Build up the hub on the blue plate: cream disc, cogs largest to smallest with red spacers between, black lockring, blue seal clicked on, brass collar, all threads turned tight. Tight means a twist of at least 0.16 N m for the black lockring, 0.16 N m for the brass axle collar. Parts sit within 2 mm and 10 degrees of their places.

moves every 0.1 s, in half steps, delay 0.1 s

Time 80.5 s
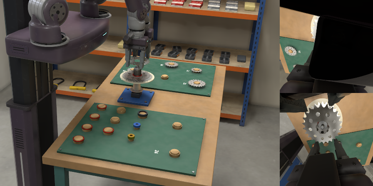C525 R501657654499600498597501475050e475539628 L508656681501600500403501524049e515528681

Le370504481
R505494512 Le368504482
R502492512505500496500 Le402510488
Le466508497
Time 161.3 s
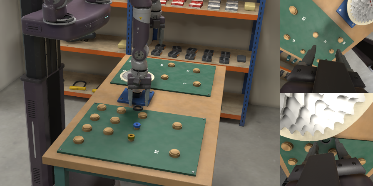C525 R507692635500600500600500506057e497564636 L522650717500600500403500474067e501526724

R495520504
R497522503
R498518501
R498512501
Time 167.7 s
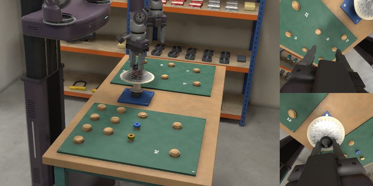C525 R504662666500600500572500431040e485537662 L525650723500600500403500474067e503527729

hold
R497498500500500500510
hold
hold
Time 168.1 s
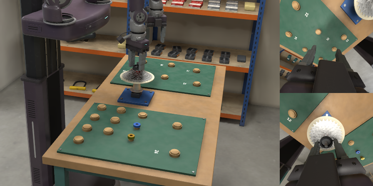C525 R504662667500600500572500431050e485537663 L525650723500600500403500474067e503527729

hold
R500500500
R504498505
R505498509
R502498506
hold
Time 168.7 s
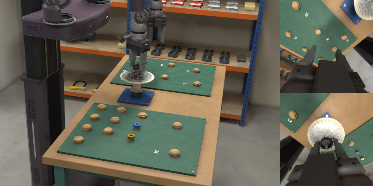C525 R505662667500600499572500431050e485537663 L525650723500600500403500474067e503527729

R499498498502500499482
hold
hold
hold
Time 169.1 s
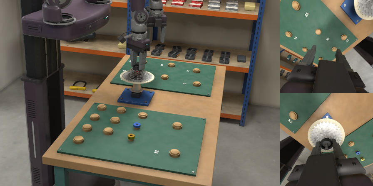C525 R505662668500600500572500431040e485537663 L525650723500600500403500474067e503527729

hold
hold
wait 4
R496500498500544500500
R496500498500586500500
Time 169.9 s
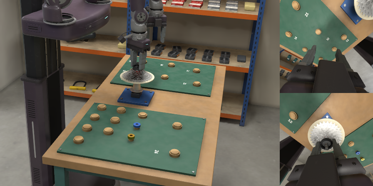C525 R505662668500600500570500428040e485537663 L525650723500600500403500474067e503527729

R496500498500604500500
R496500498500606500500
R496500498500606500500
R496500498500604500500
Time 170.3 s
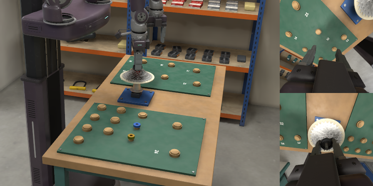C525 R505662668500600500501500400040e484537663 L525650723500600500403500474067e503527729

R496500498502604499500
R496500498502606499500
R496500498502606499500
R496500498502606499500
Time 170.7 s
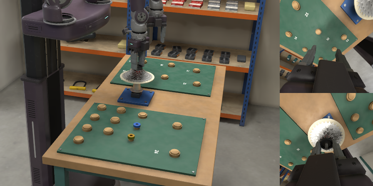C525 R505662668500600499431499427040e484537663 L525650723500600500403500474067e503527729

R497500500502604499500
R497500500502604499500
R497500500502606499500
R497500500502606499500
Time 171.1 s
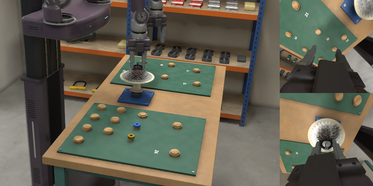C525 R505662668499600500400499496040e484538663 L525650723500600500403500474067e503527729

R497500500502606499500
R497500500502604499500
R497500500502604499500
R497500500500598500500
